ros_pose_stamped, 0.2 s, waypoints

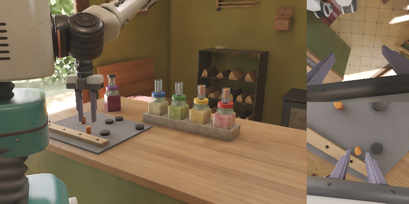R 402 -278 75, 0 0 -100, -48 -88 0, 40. L 316 197 289, 0 0 -100, 0 100 0, 128. Base. Camera -701 -144 439, 91 -33 -27, -34 -94 0
right_pose: {position: {x: 0.4023, y: -0.2778, z: 0.0747}, orientation: {x: -0.968, y: 0.249, z: 0.000, w: 0.000}}
right_gripper: {position: 0.0396}
left_pose: {position: {x: 0.3161, y: 0.1974, z: 0.2892}, orientation: {x: -0.001, y: 1.000, z: 0.000, w: 0.000}}
left_gripper: {position: 0.1280}
base: {forward: 0.0000, left: 0.0000, turn_left: 0.000}

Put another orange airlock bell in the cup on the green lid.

right_pose: {position: {x: 0.4033, y: -0.2779, z: 0.0707}, orientation: {x: -0.969, y: 0.249, z: 0.000, w: 0.000}}
left_pose: {position: {x: 0.3162, y: 0.1974, z: 0.2892}, orientation: {x: -0.001, y: 1.000, z: 0.000, w: 0.000}}
